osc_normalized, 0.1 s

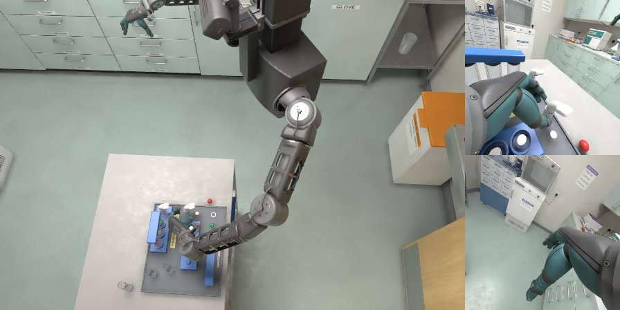R 349 -542 342, 6 1 -100, 80 -60 5, 96, tips 15 -12 123, 21 106 124, 4 106 125, -13 107 122. L 525 199 73, -51 -50 -70, -71 71 1, 39, tips 15 -20 124, 23 -73 126, 6 -74 125, -10 -40 66. Camera 511 697 1570, -18 -38 -91, -88 48 -3

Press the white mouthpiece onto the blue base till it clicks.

[0.000, 0.000, 0.000, 0.000, 0.000, 0.000, -1.00, 0.000, 0.000, 0.000, 0.000, 0.000, 0.000, 0.000, 0.000, 0.000, 0.000, 0.000, 0.000, -0.027, -0.026, -0.050, 0.000, 0.000, 0.000, 0.33, 0.006, -0.053, -0.006, 0.000, 0.035, -0.006, -0.006, 0.034, -0.006, 0.000, 0.000, 0.000]
